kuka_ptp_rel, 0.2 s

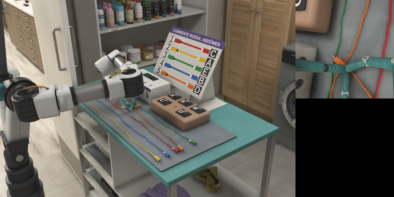R joints 102 24 -94 100 -115 92 99, 617 -32 2, 45 -18 -88, -81 33 -48, 0, tips 0 -4 167, 6 3 168, -5 3 168. Torso joints 250. Base. Camera -175 -1384 832, 49 75 -44, 83 -56 -4

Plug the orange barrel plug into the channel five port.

SET_thumb({thumb_x 0.0, thumb_y -3.8, thumb_z 6.3})
SET_index({index_x 4.6, index_y 2.5, index_z 7.6})
SET_middle({middle_x -5.4, middle_y 2.3, middle_z 7.4})
